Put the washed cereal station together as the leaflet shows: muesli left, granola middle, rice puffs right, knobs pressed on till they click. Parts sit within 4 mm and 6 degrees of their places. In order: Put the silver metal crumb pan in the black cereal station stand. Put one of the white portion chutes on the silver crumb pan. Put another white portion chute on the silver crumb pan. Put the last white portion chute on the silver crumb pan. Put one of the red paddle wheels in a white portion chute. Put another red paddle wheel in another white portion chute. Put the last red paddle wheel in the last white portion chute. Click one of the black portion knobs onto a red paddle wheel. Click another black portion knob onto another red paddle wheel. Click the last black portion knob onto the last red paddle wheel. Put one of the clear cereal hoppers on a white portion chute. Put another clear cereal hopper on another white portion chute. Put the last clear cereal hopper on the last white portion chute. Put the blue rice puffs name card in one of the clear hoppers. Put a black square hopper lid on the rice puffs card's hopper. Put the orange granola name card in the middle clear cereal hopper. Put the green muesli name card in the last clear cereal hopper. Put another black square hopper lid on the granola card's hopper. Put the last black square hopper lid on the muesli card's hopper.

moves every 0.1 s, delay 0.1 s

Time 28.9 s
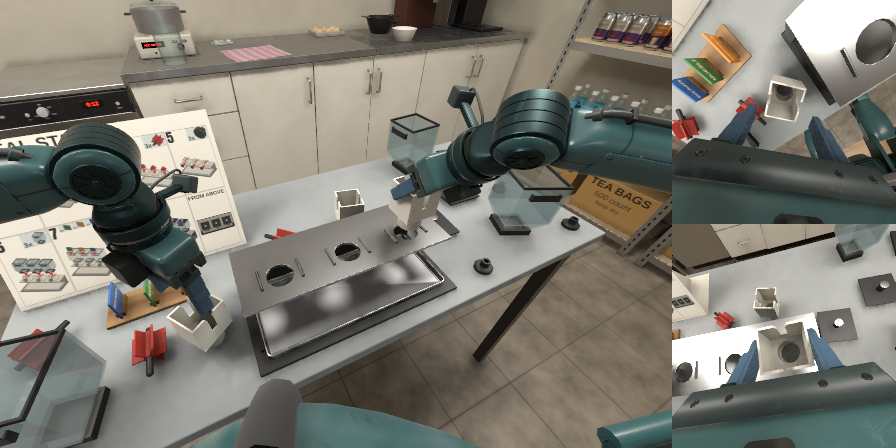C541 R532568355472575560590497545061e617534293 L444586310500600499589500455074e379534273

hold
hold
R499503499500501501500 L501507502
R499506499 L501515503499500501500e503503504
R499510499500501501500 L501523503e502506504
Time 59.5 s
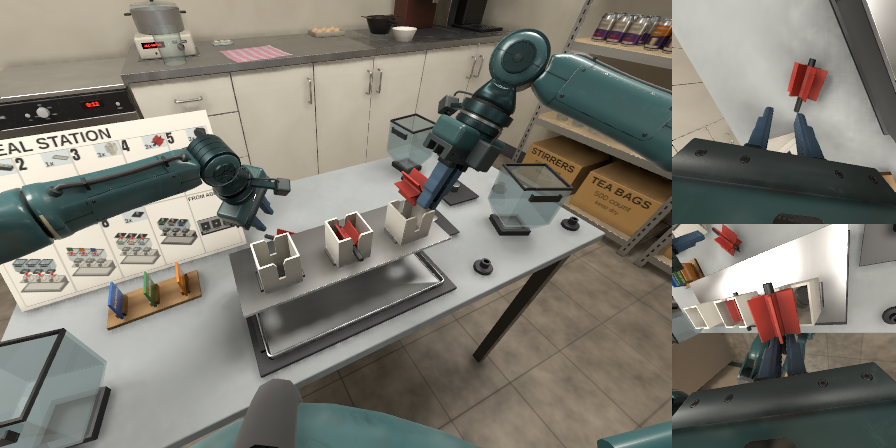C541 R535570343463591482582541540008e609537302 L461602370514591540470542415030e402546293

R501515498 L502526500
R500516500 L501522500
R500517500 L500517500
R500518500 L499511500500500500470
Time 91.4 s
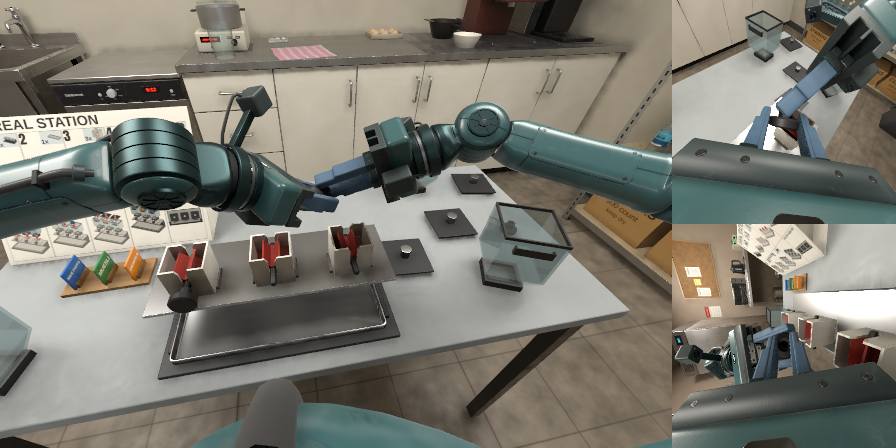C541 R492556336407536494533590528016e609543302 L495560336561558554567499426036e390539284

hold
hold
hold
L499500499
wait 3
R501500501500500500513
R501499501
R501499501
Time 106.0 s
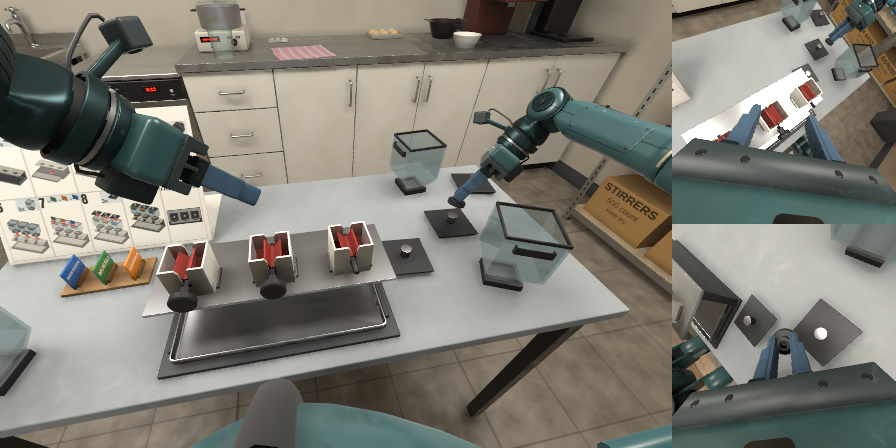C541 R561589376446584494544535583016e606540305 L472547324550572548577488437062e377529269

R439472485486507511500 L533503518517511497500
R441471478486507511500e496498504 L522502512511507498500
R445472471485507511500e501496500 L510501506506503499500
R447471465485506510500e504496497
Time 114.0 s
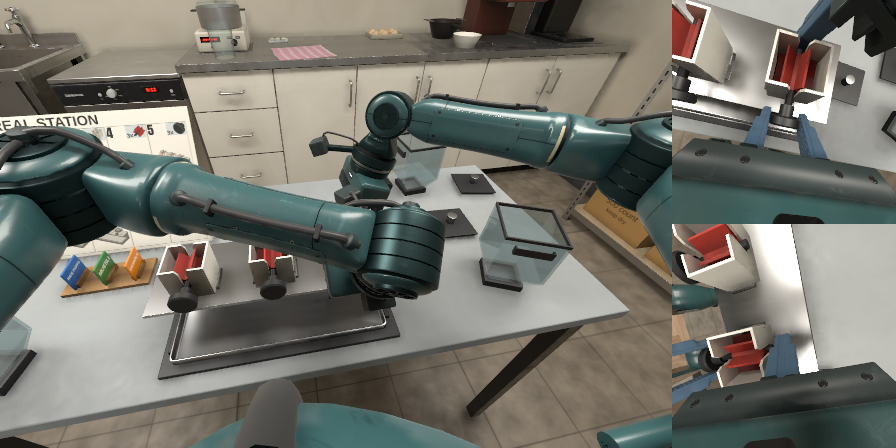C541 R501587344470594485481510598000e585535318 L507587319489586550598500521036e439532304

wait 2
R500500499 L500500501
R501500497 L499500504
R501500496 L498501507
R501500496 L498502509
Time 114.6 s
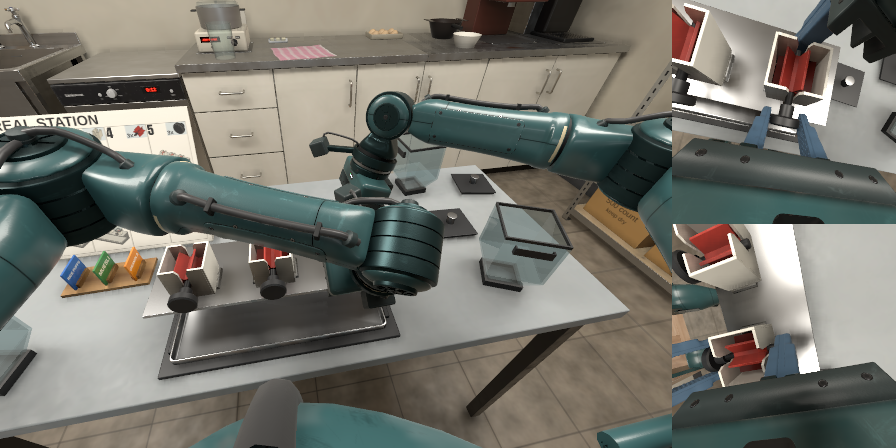C541 R501587344470594485481510598000e585535318 L507588320489586550598500520036e439532304

R501501495 L497502511
R501501494 L497503515
R501501492 L496503517
R501501491 L495503519
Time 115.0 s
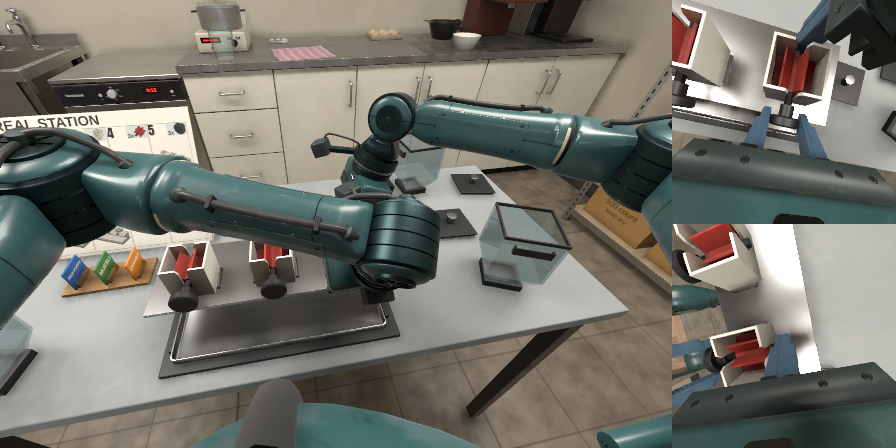C541 R502587344469594487482508598000e586536318 L507588321490587549598501520036e438532304

hold
L496504518
R500501494 L496503515
R499501497 L497503511
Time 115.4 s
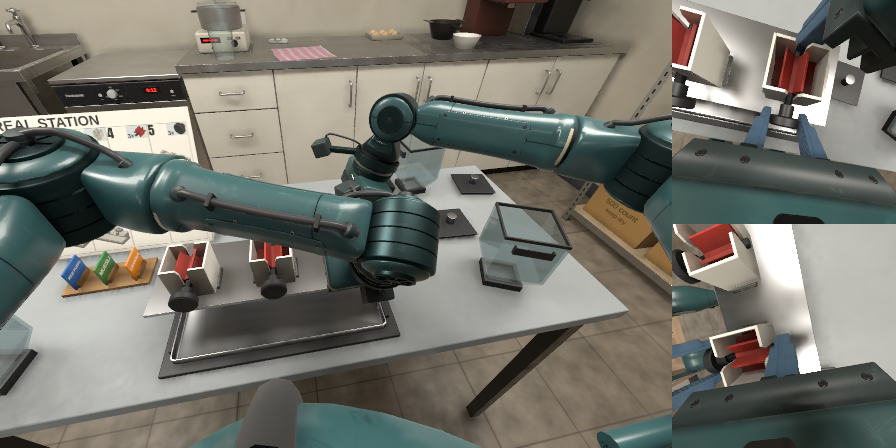C541 R502587344469594488483507598000e587536318 L507587321490587548598501520036e438532304

R499501500 L498502505
R499501502 L499501498
R499501503 L500501494
L501500492
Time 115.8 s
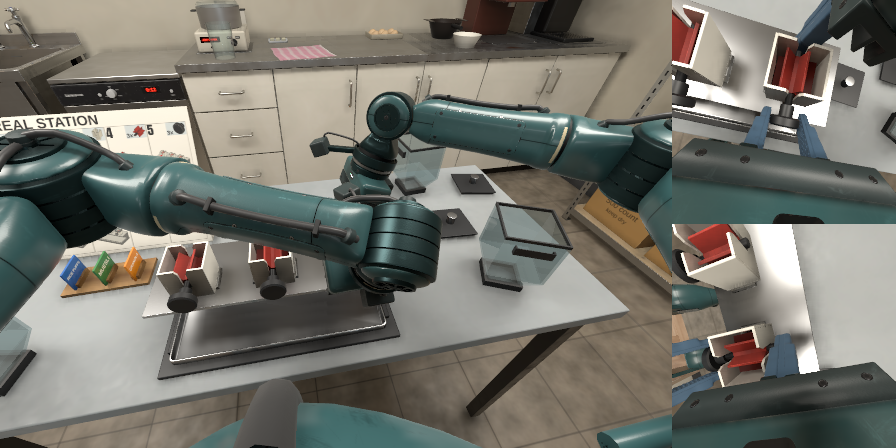C541 R501587344470594485481510598000e585536318 L507587320489586550598500521036e438532304

L501500494
L501500497499500500500
hold
hold
R500495500 L501500499
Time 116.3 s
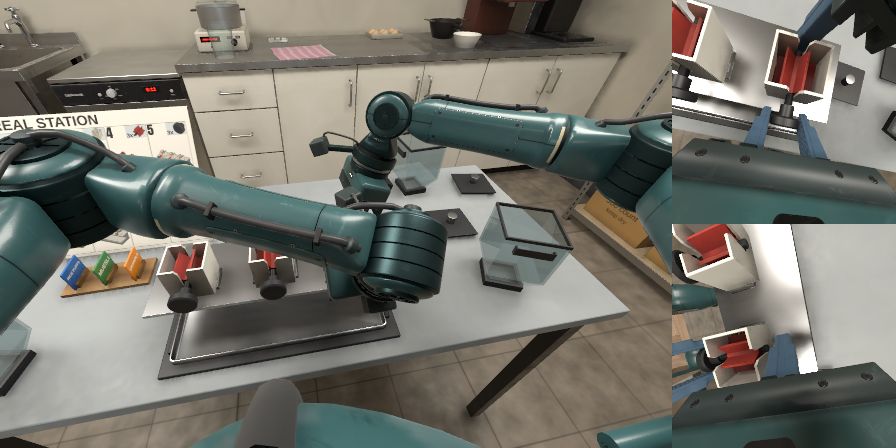C541 R501587344470594484481510598000e585536318 L507588319489585551598501521036e439532304

R499488500 L500500501
R499478501 L500499502
R501471502499502500500e498483500 L500500504500500500514
R507465502498507498500e502481498 L500499503e499496500
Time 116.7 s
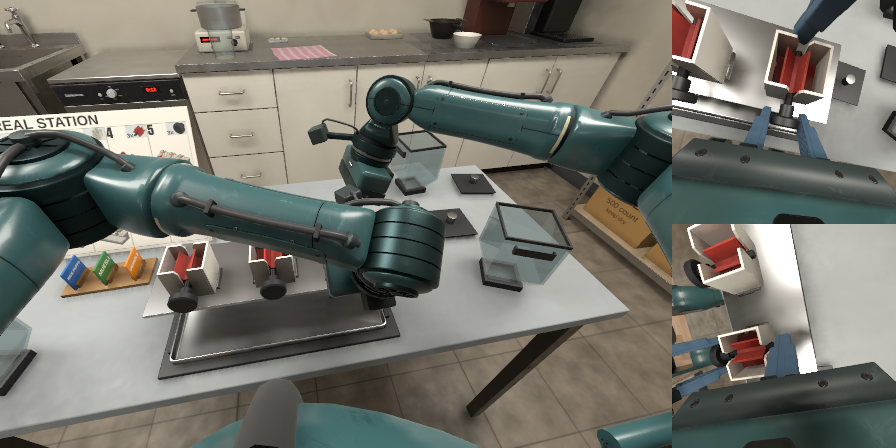C541 R501581345470594485482510598000e585534319 L507587319489586550598501521036e439532304

R515463502497514495540e507480495
R528470502495523492540e516481490 L500498499
R542479501493531490540e523484486 L500499498
R555488501493537489540e532489480 L501497498
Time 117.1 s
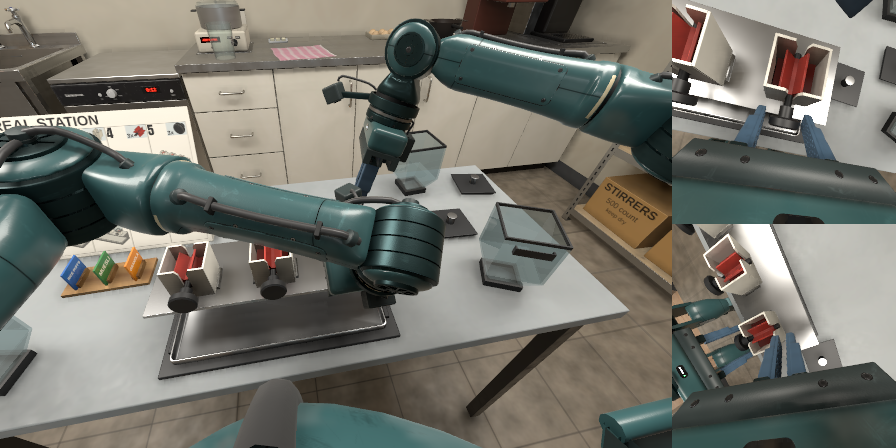C541 R510567346474596487508516598013e588526316 L507587320489586550598501521050e439532304

R562495501494540488540e536493476 L501494497
R565499501495541488540e536496473 L501487493
R565501501495541489540e534499472 L500479489e499487499
R565504500496542490540 L495470487498500500500e496471496
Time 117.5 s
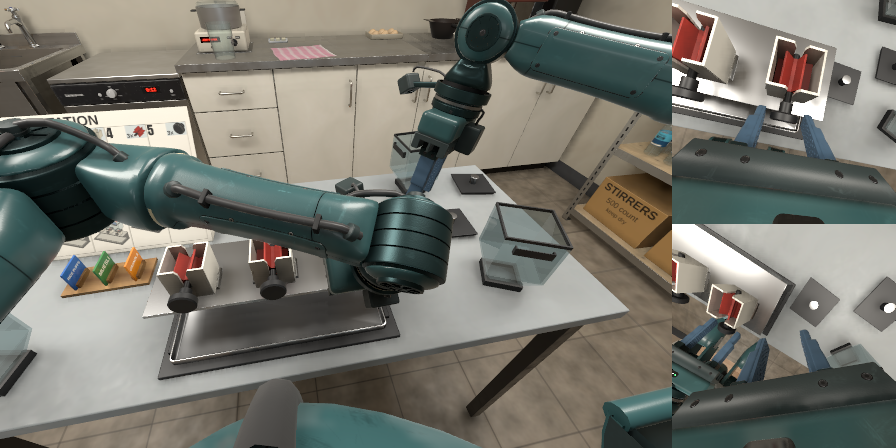C541 R536565346484598492564517575049e602522307 L507583318489586550598501520050e439530304

R567506500498543490540 L489462486497500499500e487465494
R566507500499542490540 L478460487496500499500e476460489
R565508501500542491539 L468463488495500499500e464468487
R557509501501538493500 L457472489494500499500e453483486
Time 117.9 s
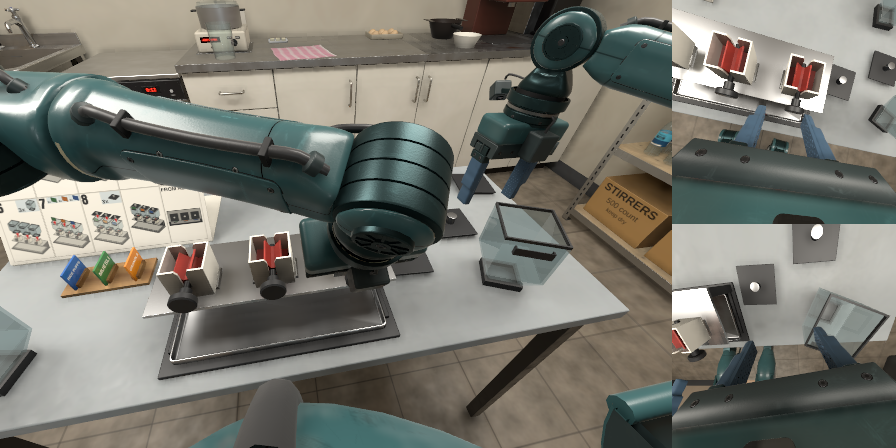C541 R564567346494600497597507523085e615524294 L500568312490588546598500520050e433517301

R549508501501532494500 L449481488493499499500
R535506501501523495500 L442490488493499499500
R522504501501515497500 L438497487493500499500
R511501501 L436501487493500499500
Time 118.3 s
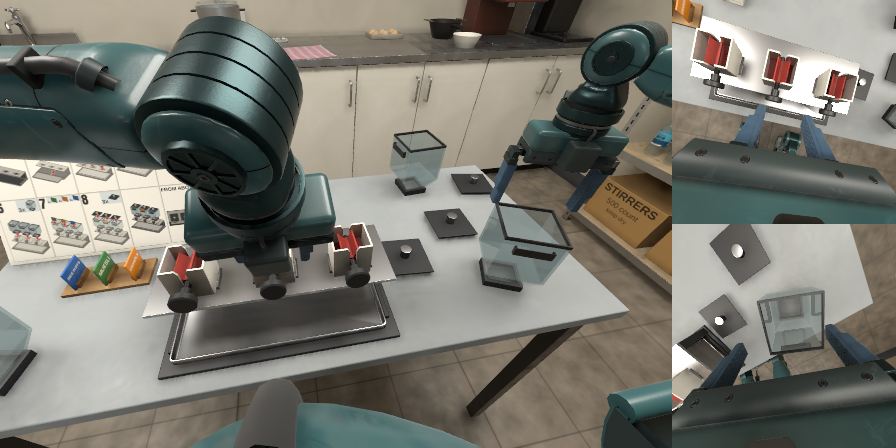C541 R582571347501600500598499481110e622528284 L479560307492592538598500521050e411513294

R504500500500502499500 L436502486493499499500
L436502486493499499500
L436501486493500500500
L436501486493500500500
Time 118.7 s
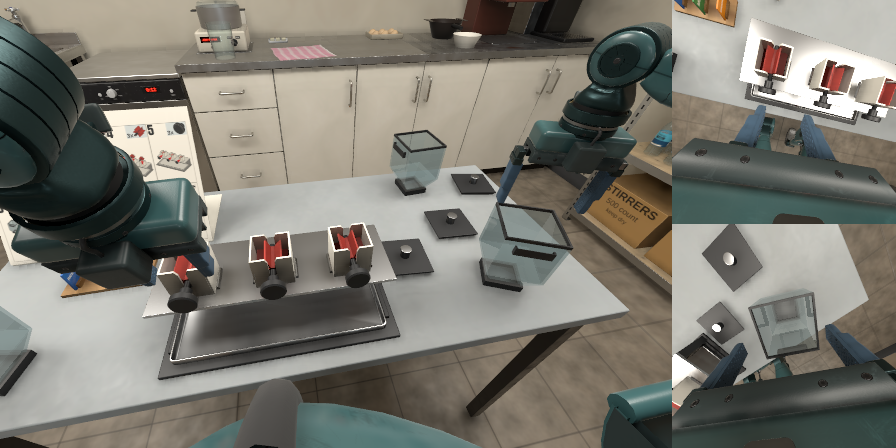C541 R584571347502600500597498477110e622528283 L452560301494596529598499521050e385520277

L438501486493500500500
L442501487493499499500
L451501489494499499500
L464501492496500500500
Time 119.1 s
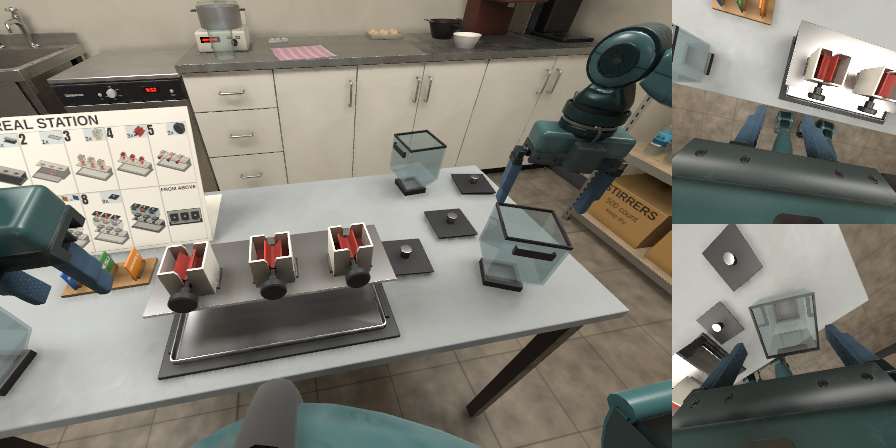C541 R584571347502600500597498477110e622528283 L427561296496598519598500521050e368528251

L478500495498500501500
L489500498
hold
hold
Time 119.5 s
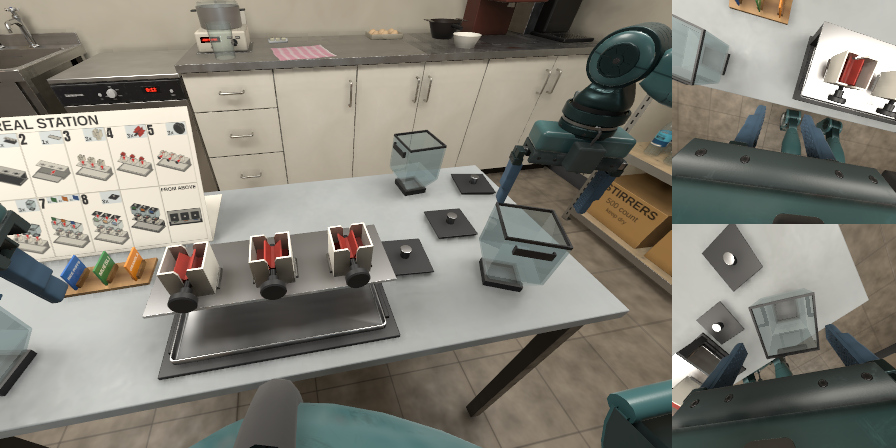C541 R584571347502600500597498477110e622528283 L419561294496598517598500521050e365530240

hold
hold
R501507499
R502515499500501501500
R503522498
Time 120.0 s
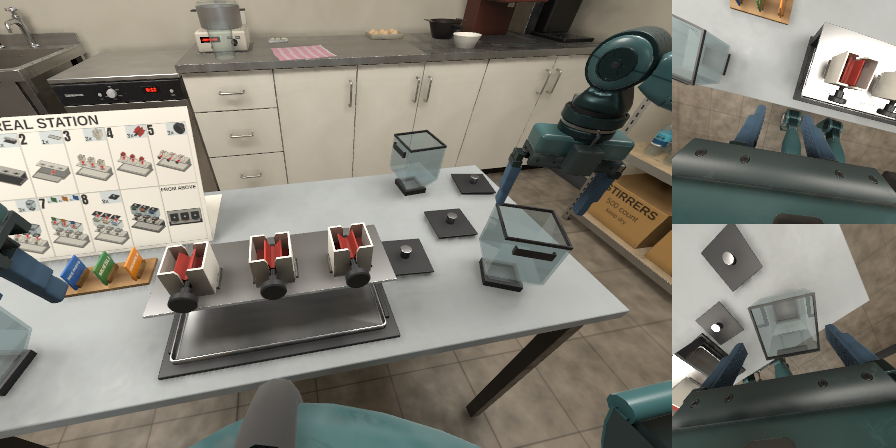C541 R584573346502600500597498477110e623529283 L419561294496598517598501521050e365530240

R503525498
R502525498
R501521500
R501515500
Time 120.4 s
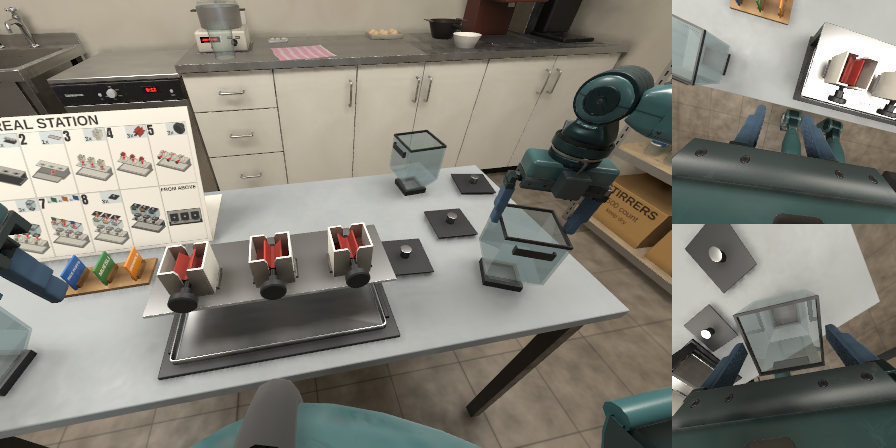C541 R585583346501600500597499477110e624531281 L419561294496598517598501521050e365530240

R500510500
hold
hold
hold
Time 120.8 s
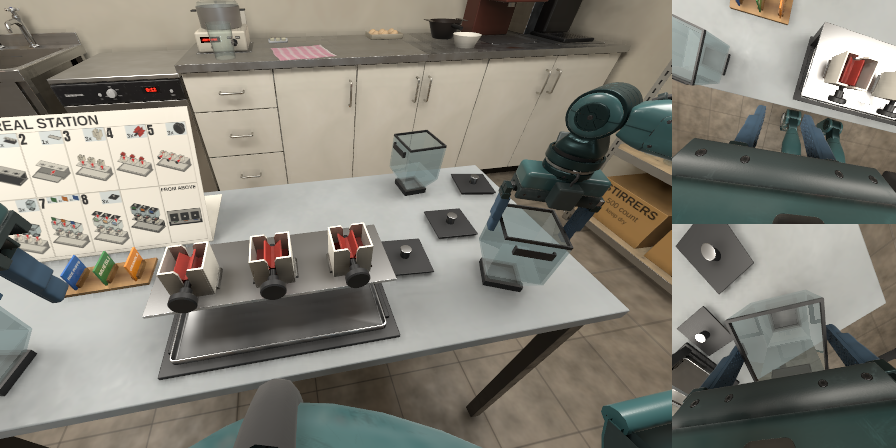C541 R585586346501600500597499477110e624532281 L419561294496598517598501521050e365530240

R500500500500500500485
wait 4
R500500500500500500495
hold
hold
R500496500 L494501503501502500540
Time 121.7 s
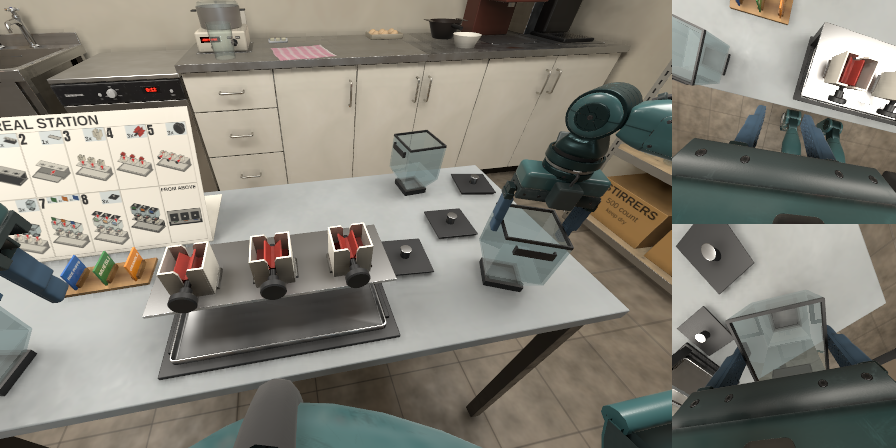C541 R585586346501600500597499477100e624532281 L419561294496598517598501521050e365530240

R499490500 L486503506502504499540
R494479499501498500500 L474506511505507499540
R488470498502495500500 L464509516507510499540
R478461496504491501500 L454512521509513499540
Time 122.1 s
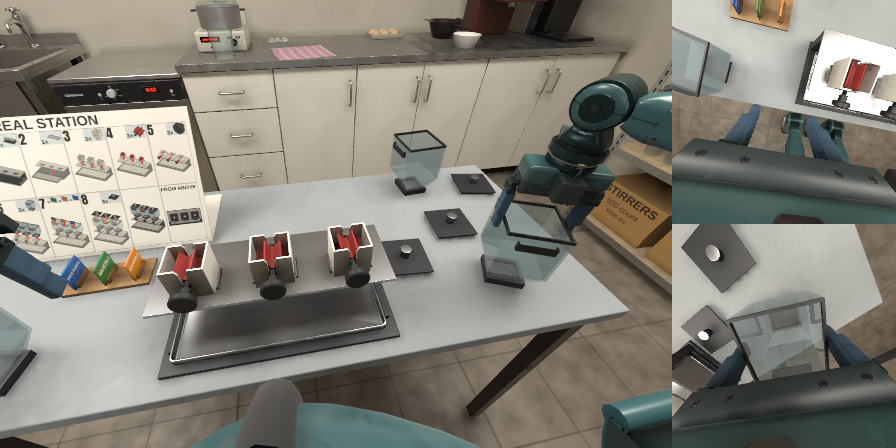C541 R584582346501600501597499478100e624532281 L414562296498598520599499515069e364532234

R469454494505487501500e495486507 L447513524511515499532
R461451492506483500500e492482511 L444513526512515500500
R458451492507481500500e489480514 L444513526513515501500
R461456492507483500500 L451512523512513501500
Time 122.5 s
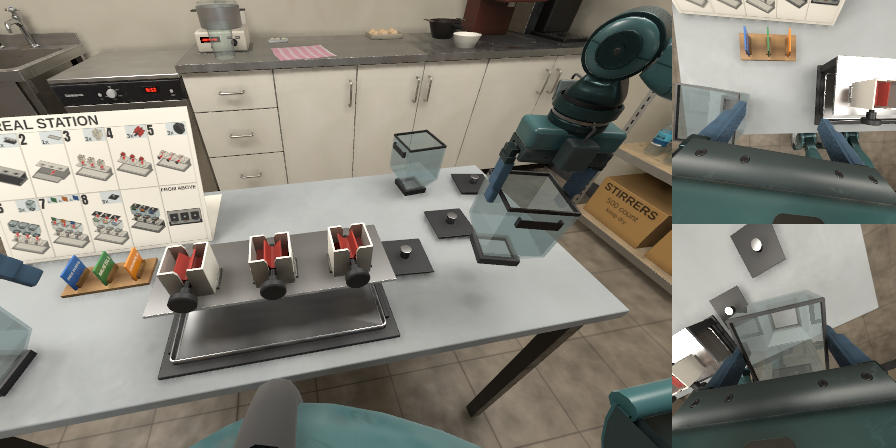C541 R572564343500600508600501496100e622526284 L393567306505594534600496495105e364535219

R466462493506486500500 L458509519510511501500
R475472495504489499500 L469506514507508501500
R484483497503493499500 L481504509505505501500
R493492499 L491502505
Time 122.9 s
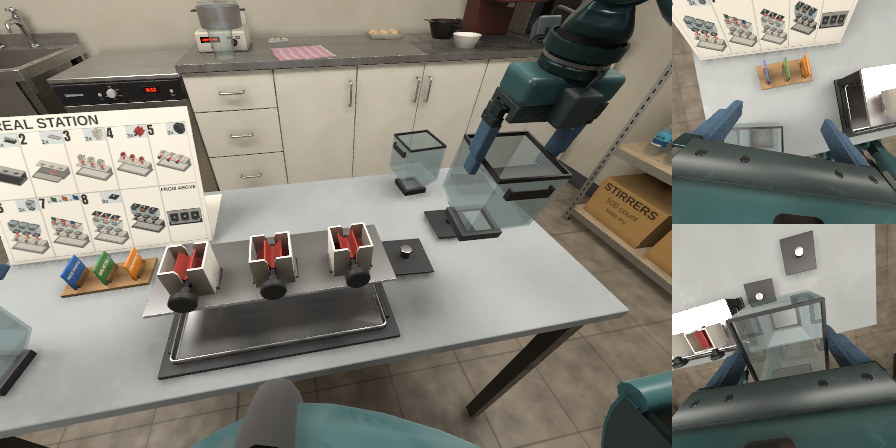C541 R558548341498599516599499517100e617519290 L375572314511588546598499478110e365535215

R498497499
R500499500
hold
hold
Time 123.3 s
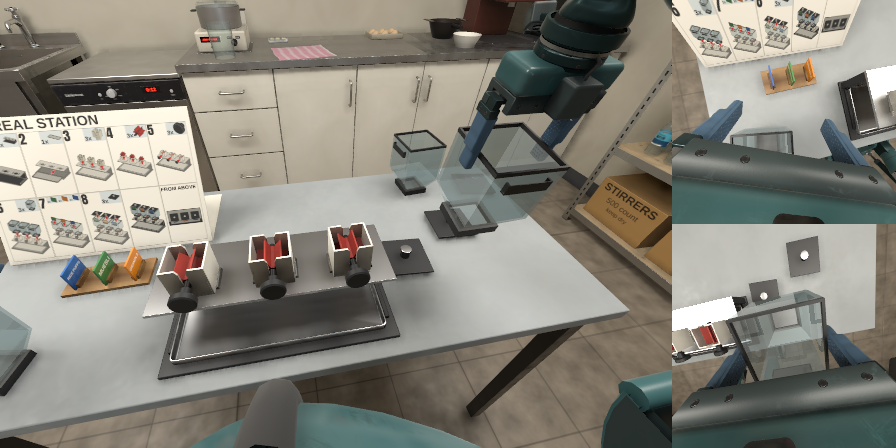C541 R556546340498599517598499520100e616518291 L373572316512587547597500477110e365535215

hold
B502498505
B507493518
B514485536
B521479552
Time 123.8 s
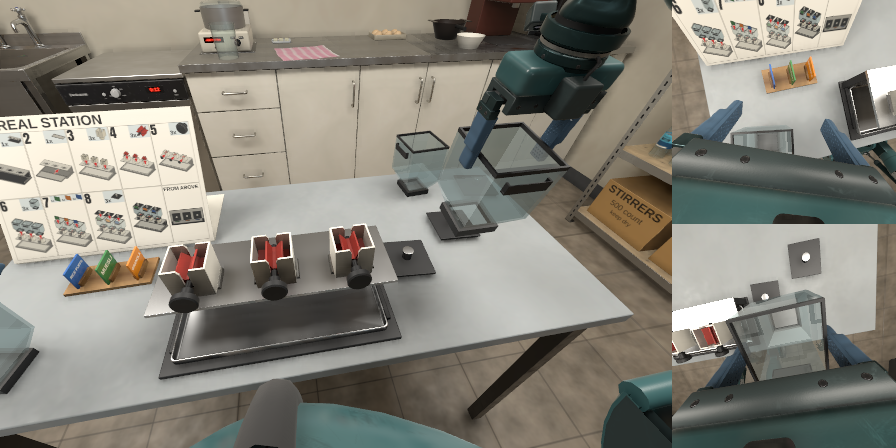C541 R556546340498598517598499519100e616518291 L373572316511587548597500477110e365535215

B525475560
B526475562
B523478555
B517483542
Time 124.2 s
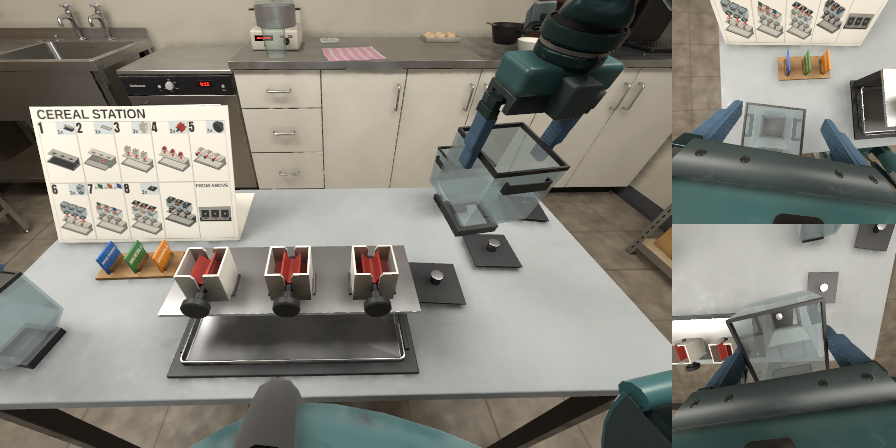C541 R556546340498599517598499519100e616518291 L373572316511587547597500477110e365535215

B510490524
hold
hold
hold
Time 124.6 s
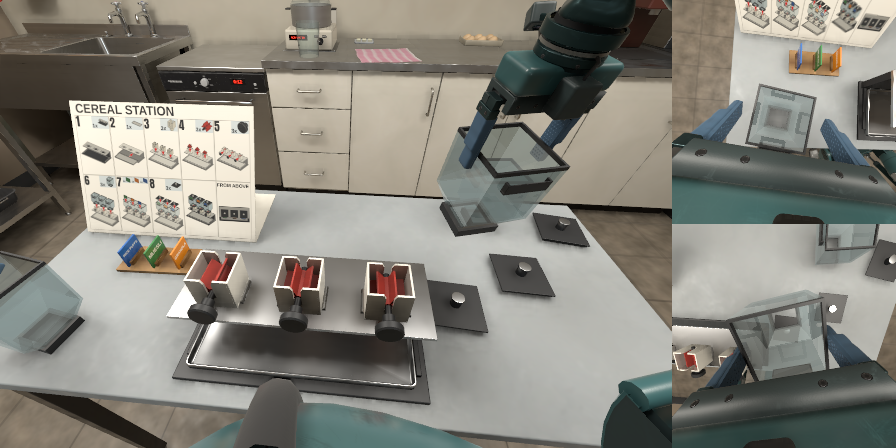C541 R556546340498599517598499519100e616518291 L373572316511587547597500477110e365535215

hold
hold
R495496497499501500500
R489492493498502500500
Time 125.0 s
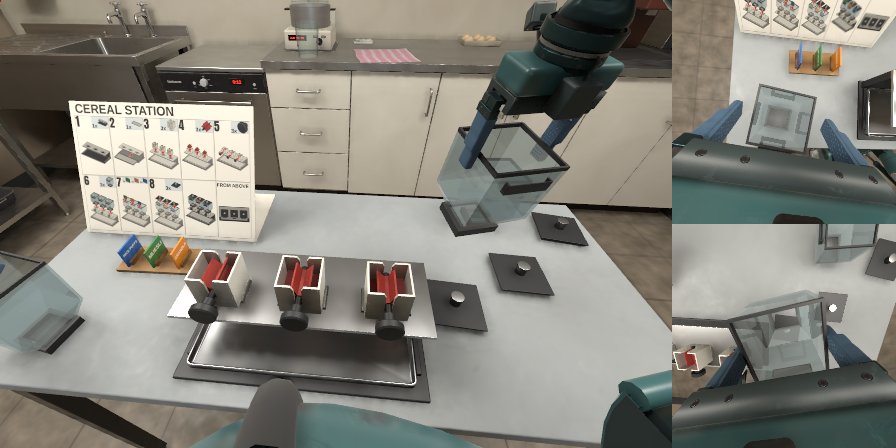C541 R556546340498599517598499519100e616518291 L373572316511587547597500477110e365535215

R480486487497504500500
R472481481496506500500
R465479476495507500500
R459480473494508500500
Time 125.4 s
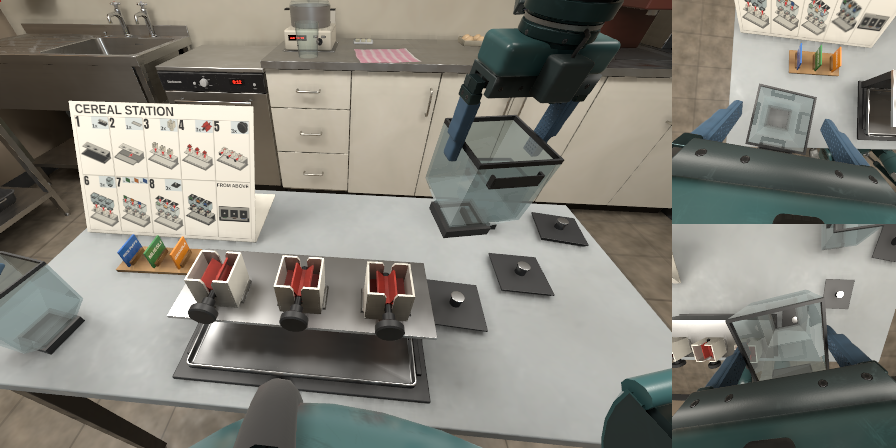C541 R546540334499599512599500512100e611514295 L373572316511587547597500477110e365535215

R456488471494509500500e472476515
R455497470494509500500e471478514
R460505472494508500500e474484512
R465509476495507500500
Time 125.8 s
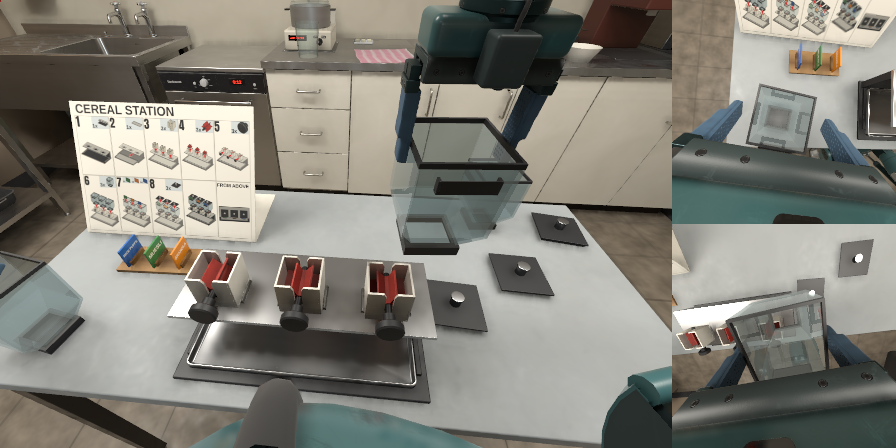C541 R528536322501600504600499499100e600504301 L373572316511587547597500477110e365535215

R474508483496505500500
R484505489498503500500
R493503495
hold
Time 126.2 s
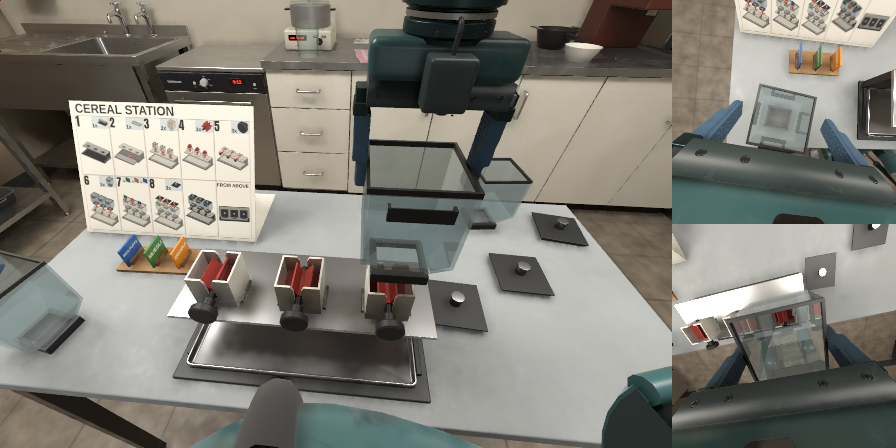C541 R519539315501600500600499493100e592501305 L373572316511587547597500477110e365535215

hold
R500499500
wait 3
R503500502497500502500 L501506501
R507502503495500505500 L502513501
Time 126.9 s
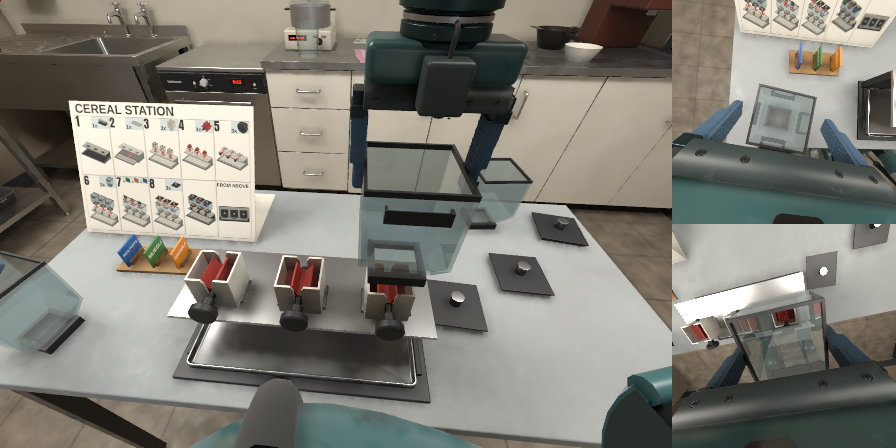C541 R519539315501600500600499493100e591501305 L373572316511587547597500477110e365535215

R508505504495500507500 L502519501500501499500
R508508504496500507500 L501521501
R504508502497500504500 L500522501
R501506500 L500520500
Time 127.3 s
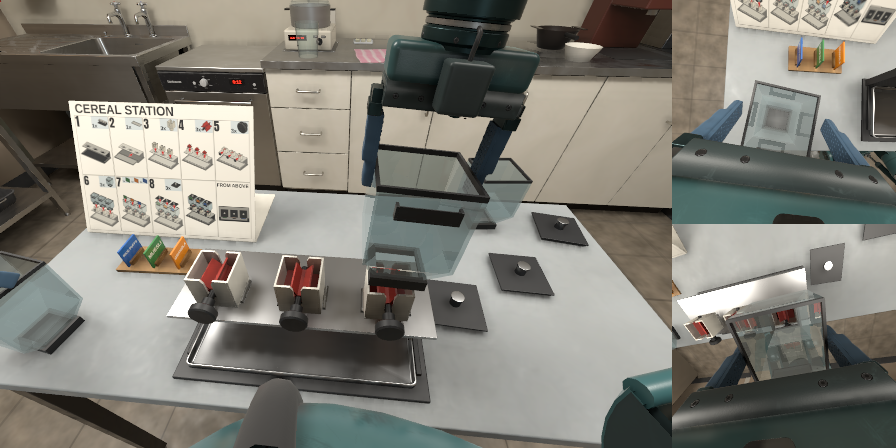C541 R521541317492599493599507493100e597506304 L373579316513587547597499476110e365536215

R497504498 L500515500
R496504496 L500509500500500500485
R495505495502500498500 L501504500
R494506495504500495500
